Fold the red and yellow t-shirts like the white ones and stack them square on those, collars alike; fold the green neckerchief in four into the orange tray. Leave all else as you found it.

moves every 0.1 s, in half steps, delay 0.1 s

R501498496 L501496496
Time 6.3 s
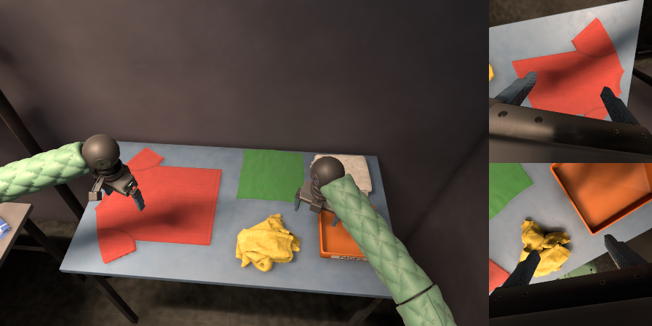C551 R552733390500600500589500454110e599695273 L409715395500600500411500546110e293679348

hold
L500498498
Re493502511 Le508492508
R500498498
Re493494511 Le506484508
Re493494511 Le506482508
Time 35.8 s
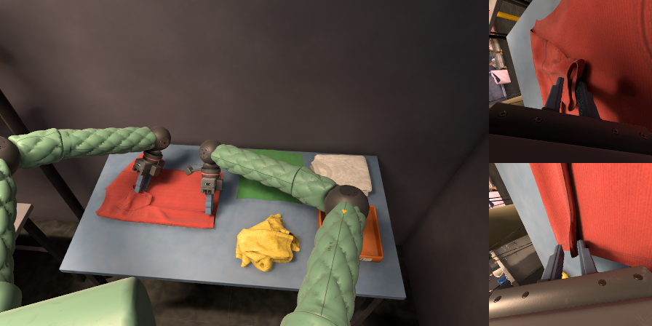C551 R466767415494575434507566575024e566697374 L399767439462576447545566561024e339663391

R504490540515500499503 L530488536513500491503e530504512
R505488545519500498500e482482514 L523486541517500490500e524500510
R507488545521500499500e482478514 L516484545520500486504e511502505
R506484549525500498500 L507480547523500483500e498502500
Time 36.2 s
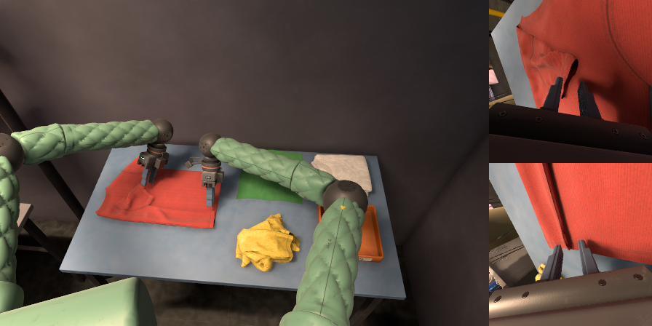C551 R466765424495582443508558581027e565693376 L405765448468583455550556567029e341662392

R507484547525500498506 L501478546523500481504e489502495
R507480545528500497500 L499480545525500481500e487500495
R510482544530502497500 L499482545525498481500
R511484546532500497500 L499482547525500481500
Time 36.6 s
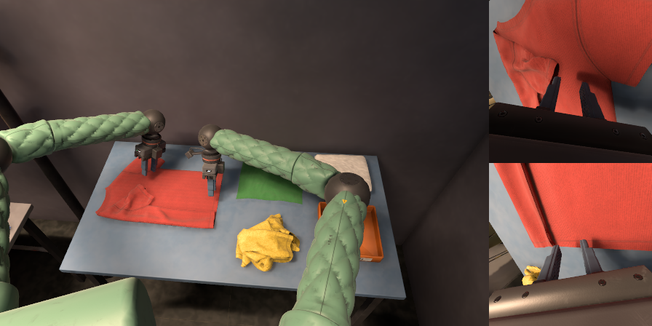C551 R467762435497591460509540591033e565687377 L405761458480593470556536575033e336659390

R509486548529500499500 L496486549525500483500
R507494547525500498500 L496492549522500487500
R508498549525500498503e484492508 L498498549517500488503
R509500548523500497500e484492508 L500502549515500489500
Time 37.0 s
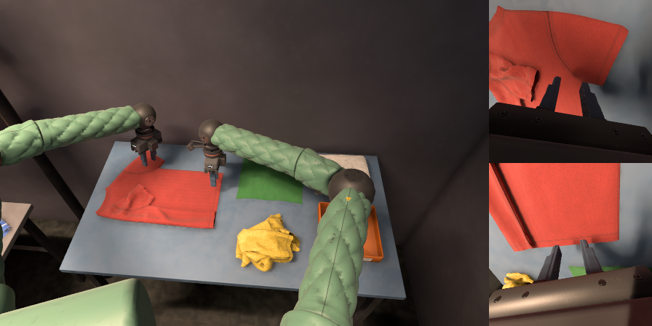C551 R469761446498598479509521597033e567683377 L404759469491599486559516579033e330659387

R509500548521500499500e482498508 L498504549515500489500
R509506546519500498500 L499508547515500491500
R509504546519500498500 L497508547514500495500
R506506532515500499500 L500510535509500496500
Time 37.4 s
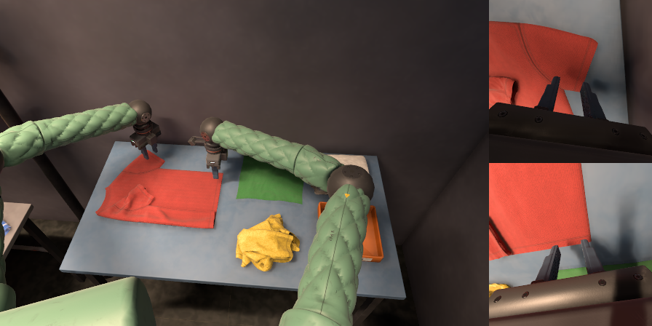C551 R471762457499600494510506599036e566680378 L403762481499600496560504580036e330662387

R505504520508500500500 L501506521505500497500e530518513
R504500509504500499500 L502500509
hold
hold
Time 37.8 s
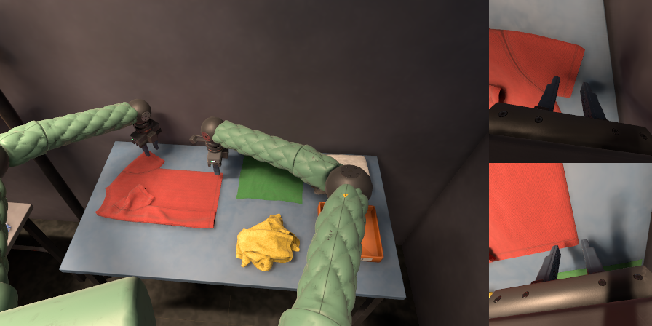C551 R472763461500600500510500600036e565681378 L403763485500600499560500580036e332663388

hold
R501506496 L501504496
R501514496 L501514496
R500522498 L500522498
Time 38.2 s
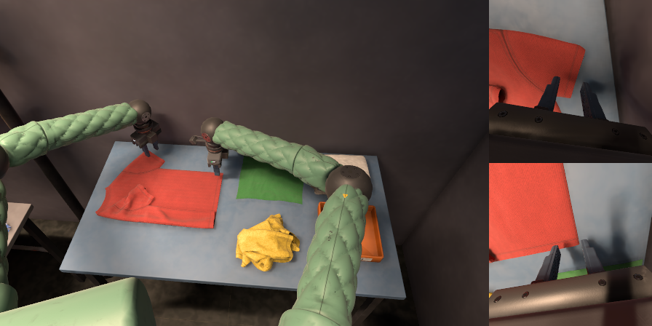C551 R472764461500600500510500600036e565681378 L403764485500600500560500580036e332664388

R500526498 L500524498
R500528498 L500526498
R500526498e476520506 L501526496
R501520496 L501520496
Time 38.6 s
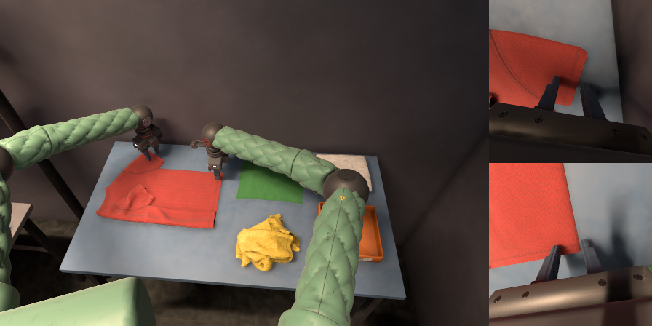C551 R471770461500600500510500600036e564685378 L403771485500600499560500580036e333667389

R501512496 L499512498
hold
hold
R500502498
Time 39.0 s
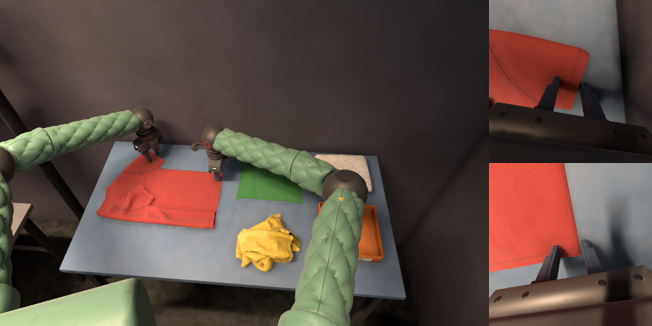C551 R471773461500600500510500600036e563685378 L403773485500600500560500580036e334669389

R500502498500500500495 L500502498502500500495
hold
hold
L500504498500500500500
hold
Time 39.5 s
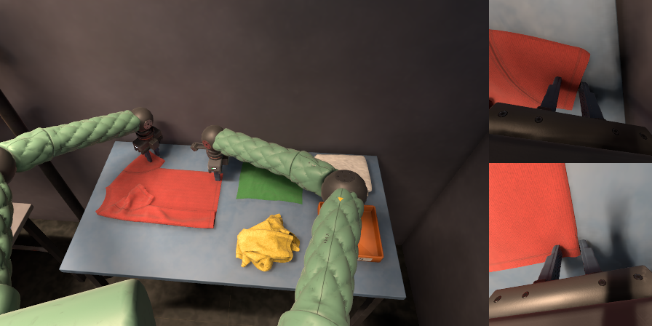C551 R471773461500600500510500600031e563685378 L403773485500600500560500580031e334669389

hold
hold
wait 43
R500502498502500500492 L501502496502500500492
hold
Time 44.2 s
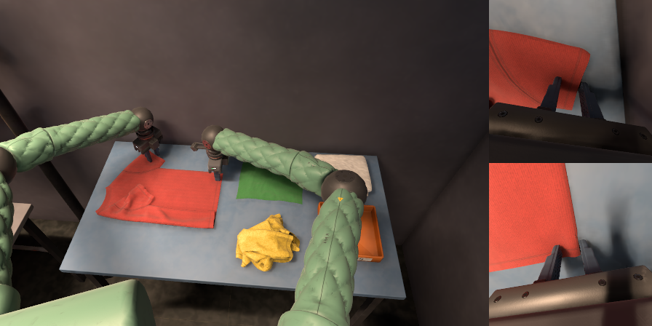C551 R471773461500600500510500600032e563686378 L403773485500600499559501580031e334669389

hold
R502502499500500500503
R502502499500500500497 L502504499500500498497
hold
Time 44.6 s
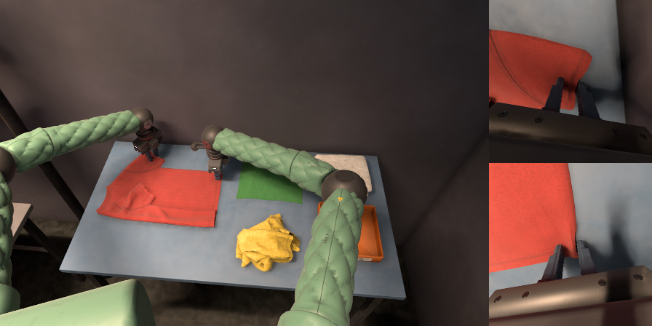C551 R471773461500600500509500600024e563686378 L403773485500600500559500580021e334669389

hold
L501504496
R501502496502500500494 L501504496502500500493
hold
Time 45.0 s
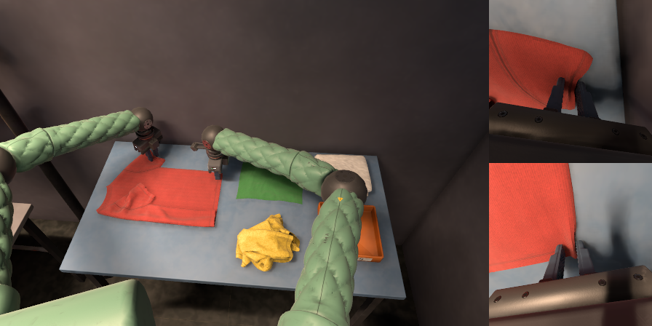C551 R471773461500600500509500600015e563686378 L403773485500600500559500581015e334669389

R502502499500500500500
R502502499500500500496 L500504498500500500496
hold
R500504498500500500494 L503504497500500500494
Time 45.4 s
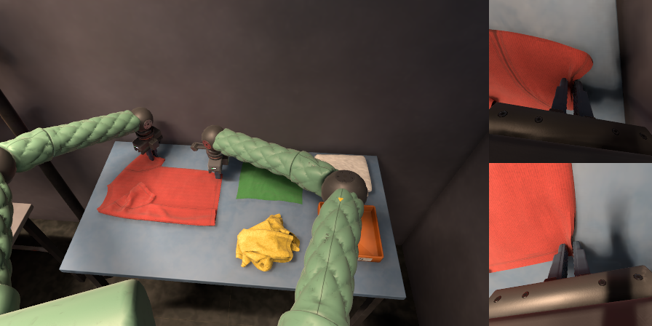C551 R471773461500600500509500600011e563686378 L403773485500600500559500581011e334669389

R500504498500500500494 L503504497500500500494
hold
hold
hold
R501504496500500500490 L501504496500500500490
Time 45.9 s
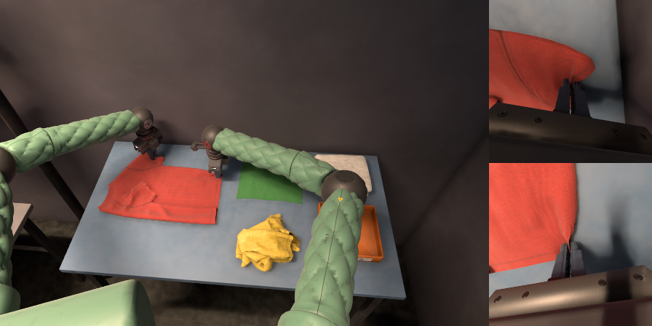C551 R471773461500600500509500600004e563686378 L403773485500600500559500581004e334669389

hold
hold
hold
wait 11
R502494492504500501500 L501492488504496501500e506500501
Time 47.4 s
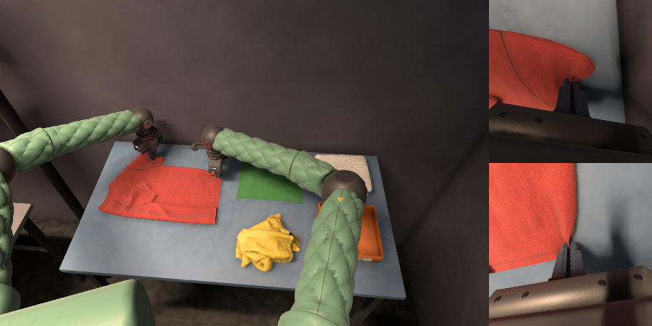C551 R471773461500600500509500600003e563686378 L403773485500600499559501581004e334669389

R501486488508500500500 L499478479508490502500e494490499
R499482485510500500500 L498468473509488504500e489486495
R500480484510500500500 L499466471509486504500e491486496
R502480484511500499500 L499468469510484502500e491486496
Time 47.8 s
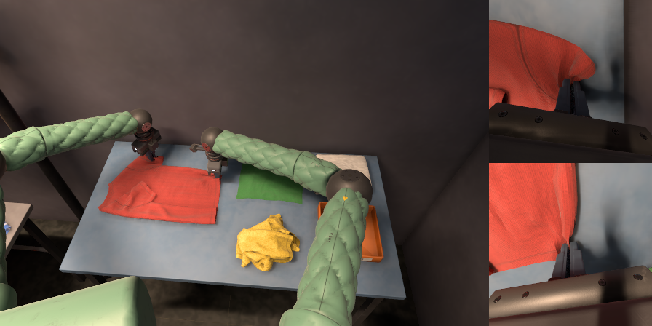C551 R471771459500600505509495599003e566684377 L402769481498600505553497584004e330665387

R499482485511500499500 L499470469510484502500e491488496
R499482485511500499500 L497470468512482503500e489486495
R500486484513500499500 L497470468512482503500
R500480484513500499500 L500466467512482503500
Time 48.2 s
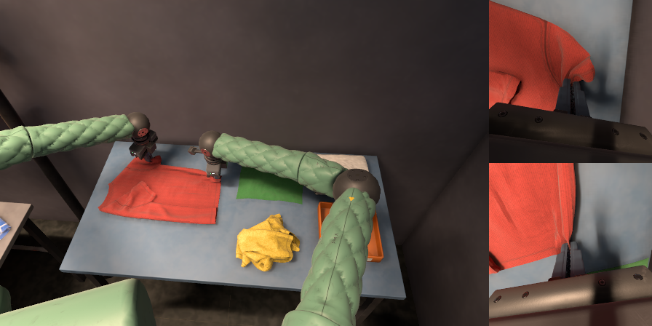C551 R471767456501599513509487599003e570682376 L402763475495599513542491590003e323659384

R498482481513500499500 L499466463512482503500
R498482481515500499500 L497466460512480503500
R500482482515500499500 L497466462514480501500
R500482482515500499500 L497470462514480501500e488486491
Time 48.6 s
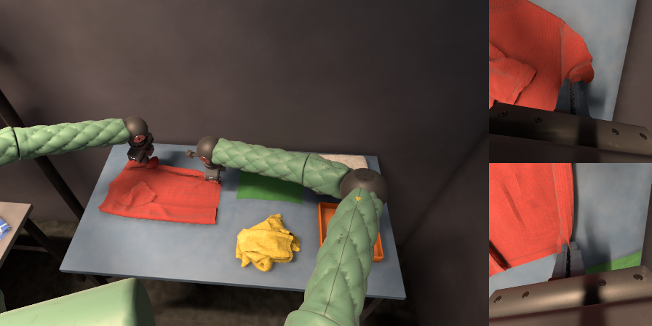C551 R470764452502597523509477597003e574679375 L401756467490597521530483594003e317654380

R498484481515500499500 L497472460514478501500
R500486482515500498500 L497476462515480499500
R500490482515500498500e500500500 L497484460516480500500
R500494482515500498500 L497492460516480500500
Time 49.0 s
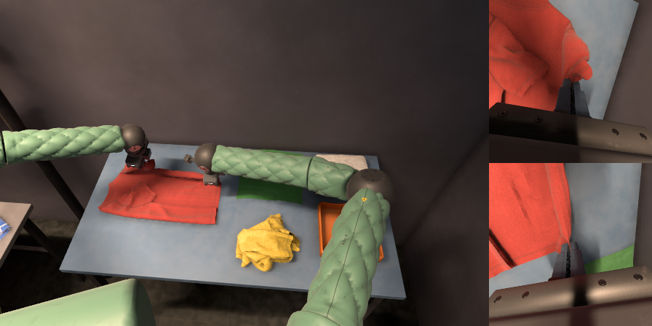C551 R470761449503594534509466594003e577678373 L400751459487594530515472595003e312650375

R500500482515500499500 L497500460516480500500
R499504479515500499500 L499510461517480498500
R499506479515500499500 L499514461517480498500
R500506482515500498500 L497518460515480498500e501518502
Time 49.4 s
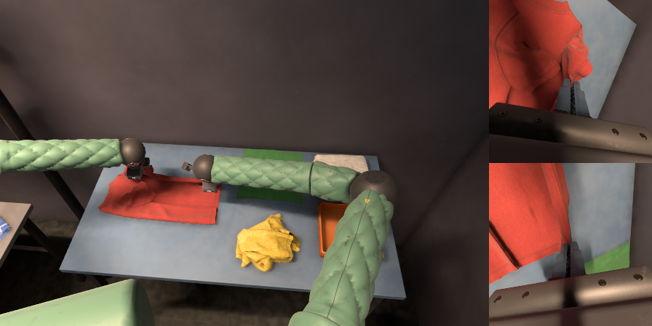C551 R470761445504590542508457590003e579678372 L399752452483591539503461592003e308652373

R500506482513500497500 L497520462515482498500e501520502
R500508482513500499500e496510501 L498520465517484498500
R498508481515500499500 L499522463517484496500
R500508484515500499500 L499522463516484496500
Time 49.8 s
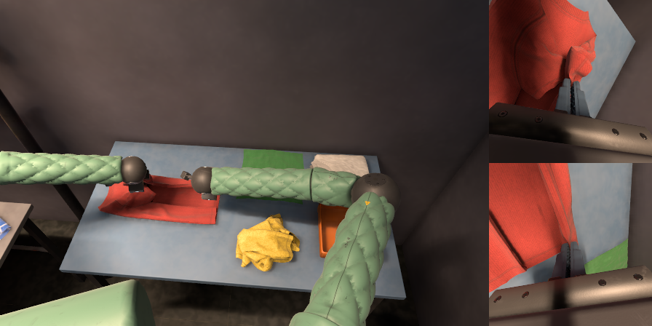C551 R469764441505585552508447585003e580680371 L399757443478585548488449585003e306655371

R500510484513500499500 L496522464516484496500
R500508484513500499500 L498522467516484496500
R498506483513500499500 L497520468516486496500
R499506485511500499500 L499518471513488497500
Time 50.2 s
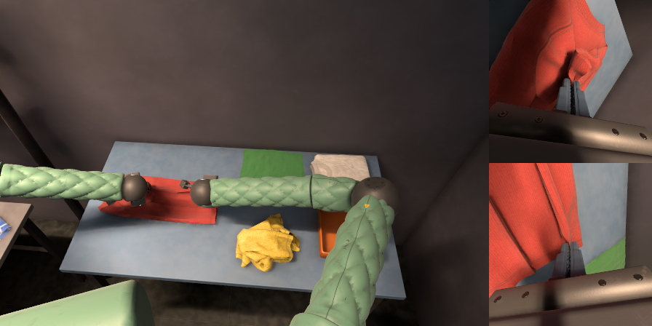C551 R469766438505580560507440579003e581682370 L398762436475580554477440577003e304661370

R501506488511500499500 L498518473513488497500
R501506488510500500500 L500516475511488497500e507522506
R501506488508500500500 L499512479511492497500e509516506
L499506485507494498500e505516503
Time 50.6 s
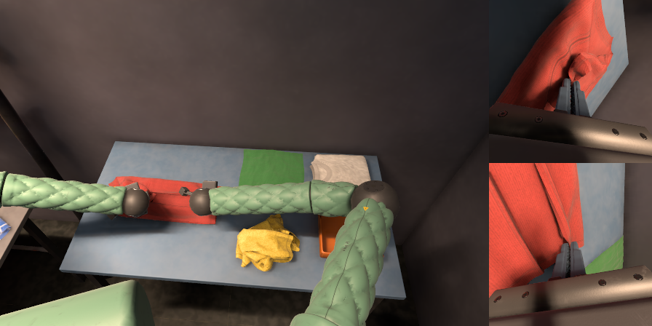C551 R469768436506575566507434575003e581685369 L397766431473576559469435569003e304667369

Le503510503
R500496498
hold
hold
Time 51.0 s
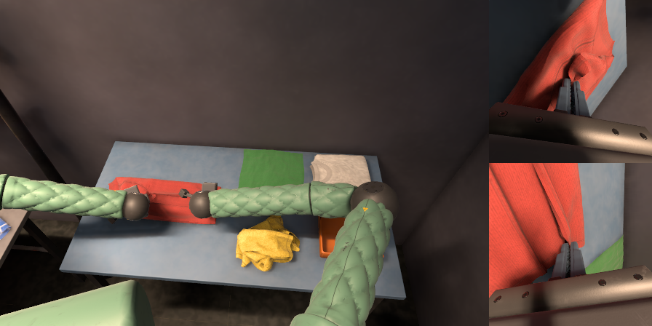C551 R468768435506575566507433574003e581686369 L397767430472575560467434567003e304668369

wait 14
L504498493
R502498499500500500511 L505496489500500500511
R502496499 L504494491
R500492498502500500519 L501492496502500500519
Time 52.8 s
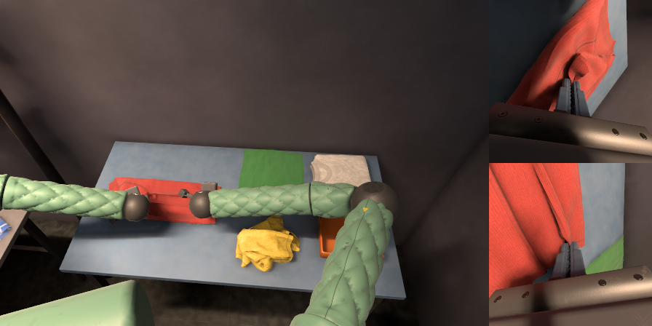C551 R469768435506575566507433574003e581686369 L397767429472575560467434567003e304668369

R500490498 L500490498
R500490498 L500490498500500500500
R501492496 L503490497
R502492492 L504492491
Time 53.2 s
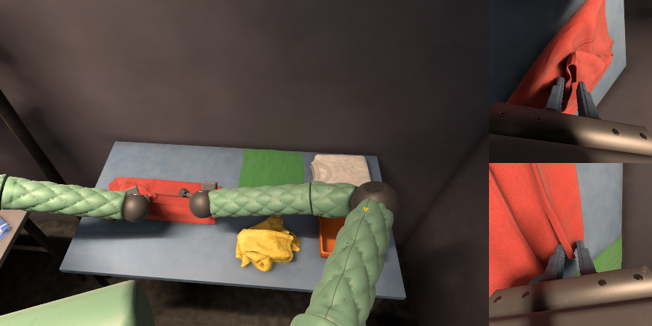C551 R468767435506574567507433574022e581686369 L397766429472575560467433567022e303668369

R501492480498500500500 L505492479498500500500
R497490468496500501503 L510490467495498497503
R496484464491500502500e500492502 L519486455492496492500
R498478465485500501506 L527480449489492487506e500500500
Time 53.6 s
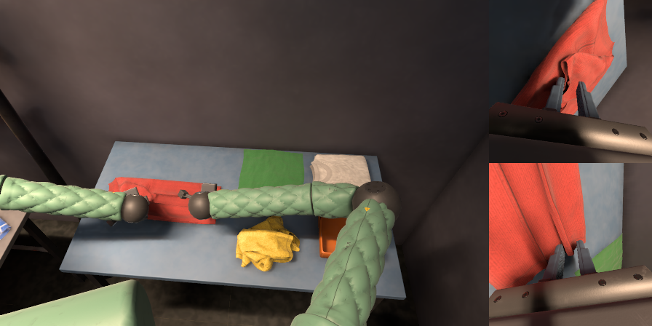C551 R468766432506575566507434575022e582685369 L399765425473576559466435568022e303668368

R502472476480496499500 L533476450486488482500e501494502
R506470491478492499505 L535472459484484480504
R513472497476486496500 L533472465484480480500
R515470499477480494503 L529472474486478480504
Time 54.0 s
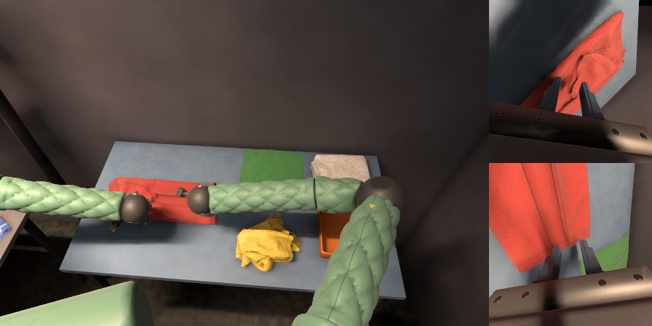C551 R468761427505583555504445583033e584680369 L405760415478585549453447571032e302667368

R516472500479476493500 L528476478488478481500
R515474499479474493503 L528476480488478483503
R517476498479472495500 L529478482487476485500
R516476500479472495500 L531478485489476485500
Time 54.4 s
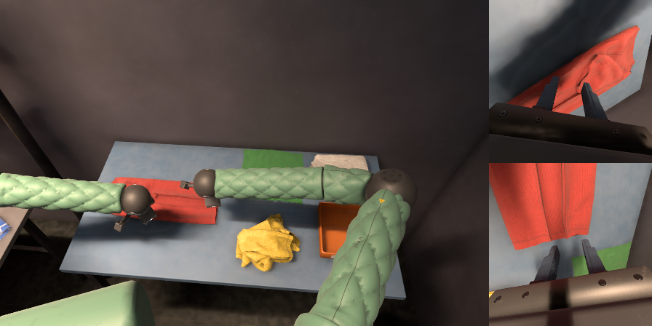C551 R471756427501591541487459591039e587671368 L411755410484591537435462566039e302667367

R516480502481472495500 L534482488489476485500
R514482501480472497500e500478500 L533484492489474485500e518502517
R514488503480474497500 L534486494491476485500
R512488509482472498500 L538486495493476488500
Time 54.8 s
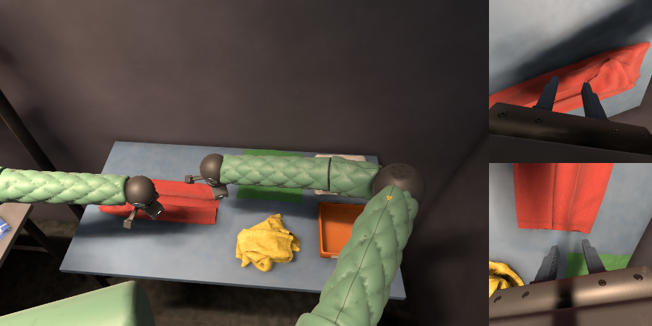C551 R474752428497596526467474591039e589665367 L417752408489596527420475555039e304667370

R511488513482470500500 L541488494493476488500
R512488517482472500500 L541490494493476488500
R512490519484472500500 L541490494492476490500
R511490523484470500500 L543490494492476490500
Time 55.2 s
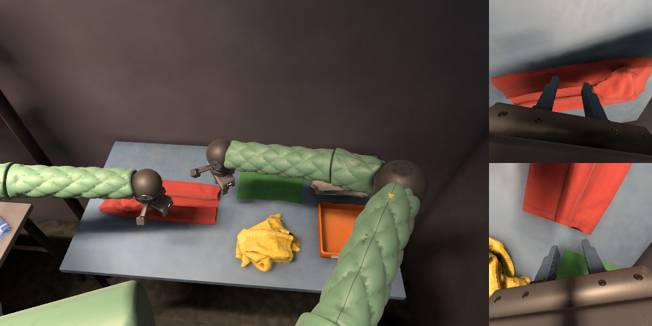C551 R477750431494599511448487584039e589663367 L426750407494598519409486540039e308669373

R512492526483470502500 L545490495492476490500
R512492526484470504500e478510513 L543492494492476492500e534514523
R514492528486470505500 L545494493494476492500e532512522
R512492528486472505500 L545494493494478492500e534510523
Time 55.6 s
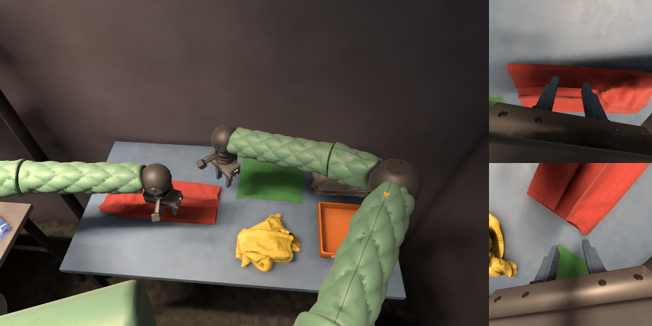C551 R479749436492600499432495574039e586664369 L433749406497599513404494526039e314672377

R507496520489478503500 L532496494495482495500e525512516
R505496514493486502500 L521496497497488495500
R502496507498492501500 L511496497
R502498499
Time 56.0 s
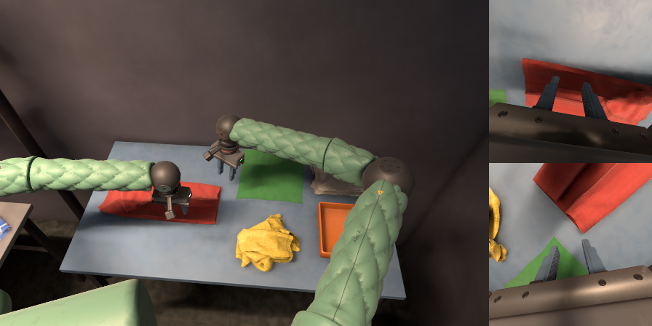C551 R481748442490599487419499559039e583665371 L442748406501600509401500510039e319673380

hold
hold
hold
R505498497 L502498499 B500500501
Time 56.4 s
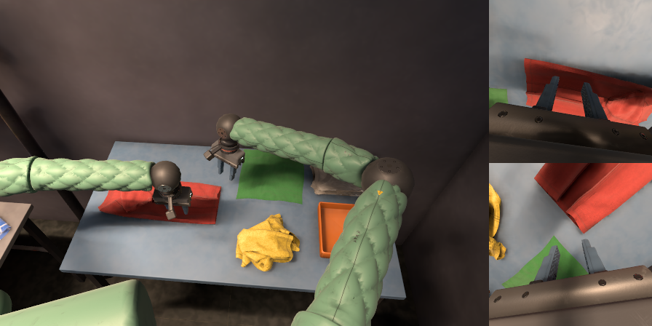C551 R481748442490599487418499558039e583665371 L442748405501600508400500510039e319674380

R507498496500502500500 L507496498 B501499503
R510498494 L509496496500502500500 B502499505
R515498491500502500500 L512498495 B502499506
R519498490500504500500 L514498493500504500500 B502498507
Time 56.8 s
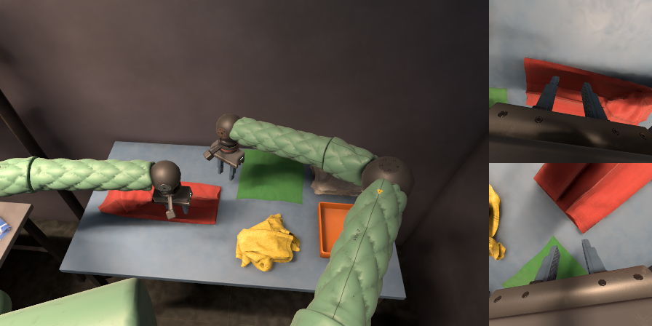C551 R481748442490599487418499558039e583665372 L442748406501600508400500510039e319674380

R524496487500504500500 L518496492502504500500 B503498510
R526496486500504500500 L522496493502504500500 B504497512
R529498484500506500500 L522498493500506500500 B504497513
R532498485500506500500 L525498492500506500500 B504497514
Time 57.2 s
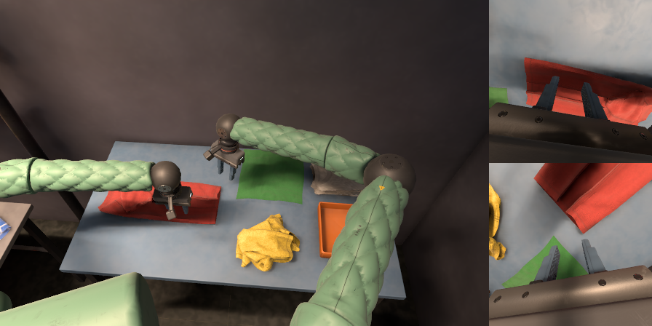C551 R481748442490599487419499558039e585665374 L442748406501600509400500510039e319674379

R535496482500506500500e519500488 L527498490500506500500 B505496515
R538496480500506500500 L530498489500506500500e533506518 B505496517
R542496479500508500500 L533498490500508500500e532498520 B505496519
R543496478500508500500 L533496490500508500500e534500521 B506496519
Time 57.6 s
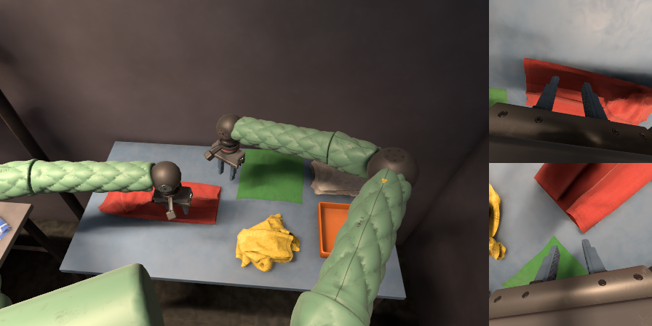C551 R481748442490599487418499558039e587664378 L442748406501600509400500509039e319675378

R545500476500508500500 L534500486500508500500 B507495520
R546496479500508500500 L538496489500508500500 B507495521
R549498477500508500500 L538498489500508500500 B507495522
R552496474500510500500 L538496487500510500500 B507495524
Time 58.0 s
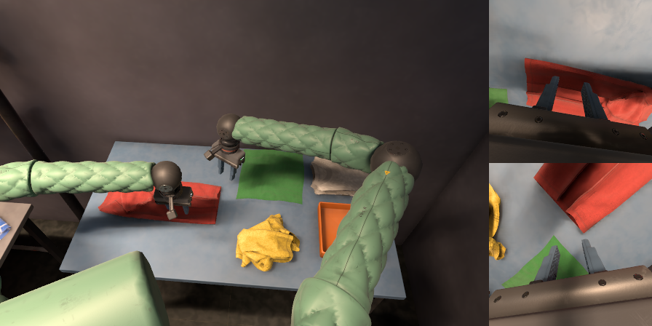C551 R481748442490599487419499558039e591663383 L443748406501600509400500510039e320675377

R550496473500510500500 L538496487500510500500 B507494524
R550496473500508500500 L538496487500508500500 B507494524
R552496474500510500500 L541498485500510500500 B508494524
R552498474500510498500e535500474 L540498487500510500500 B508495524
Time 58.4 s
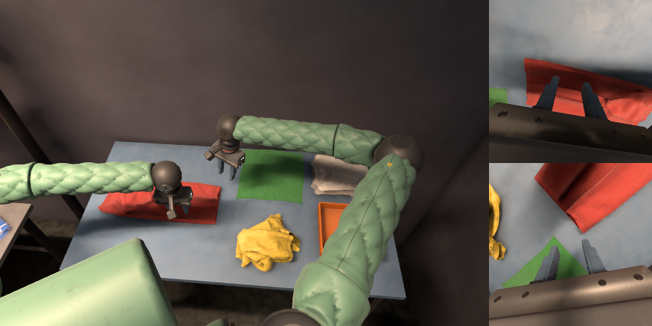C551 R481748442489599487418499558039e594664388 L442748405500600508400500509039e320676375

R552498474500510498500e535500474 L540498487500510498500 B508495524
R550496473500510500500e535498474 L536498486500510498500 B507494524
R550496473498510500500e538504470 L539500485500510500500e534508523 B507494525
R549494475500508500500e536504472 L540494487500508500500e535500523 B507495524
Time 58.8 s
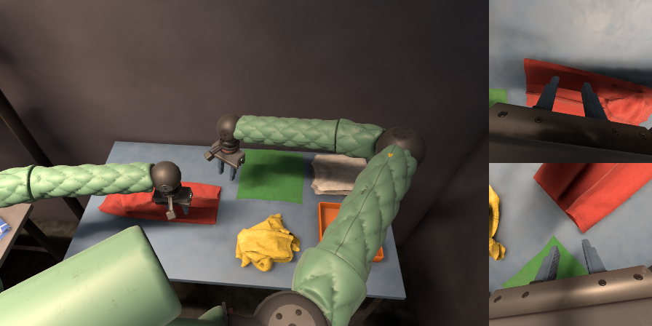C551 R481748442490599487419499558039e597662394 L442749405501600508400500510039e320677373

R549498475500508500500 L538496487500508500500e535500523 B507495523
R548500473500508500500 L536500486500510500500 B507494523
R545496476500508500500 L536496488500510500500 B507495522
R545496476500508500500 L534496488500508500500 B507495521
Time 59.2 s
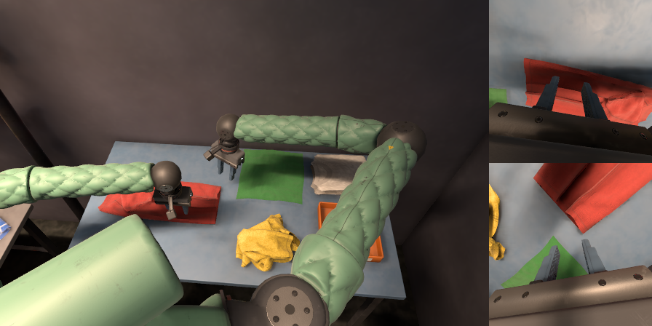C551 R481748442490599487418499558039e599663400 L442748405500600508400500509039e321676371

R543498478499508498500 L532498487500508498500 B507495520
R540498479499508498500 L530498489500508498500 B506496519
R538496479500508500500 L530498489500506500500 B505496518
R536496480500506500500e528496478 L527496490502506500500 B505496517
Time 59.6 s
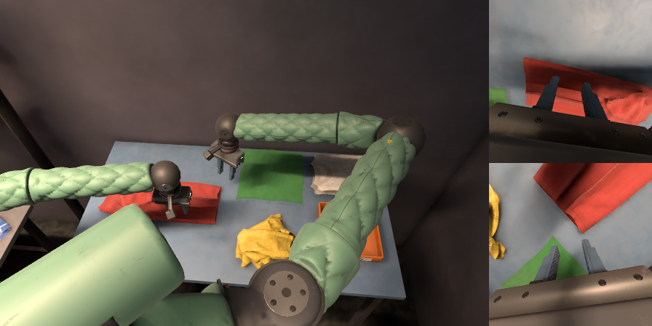C551 R480748442490599487418500558039e600663405 L442748406501600508400500509039e321678369

R533496483500506500500 L525496490502506500500 B505496515
R527496484500506500500 L523498491500506500500 B504497514
R524498487 L520498493 B504497512
R519496488500504500500 L514496493500504500500 B503497510
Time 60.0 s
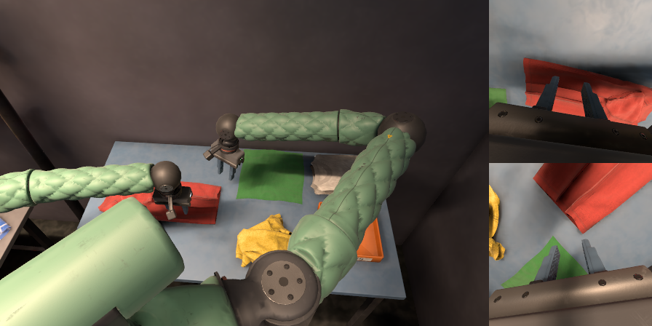C551 R480748442490599487418499558039e601662408 L442748405500600509400500509039e321678368

R517496490 L512496495 B503498509
R515496489500502500500 L512498495500504500500 B502499508
R510496492500502500500 L509498496 B502499506
R508496494 L505498495
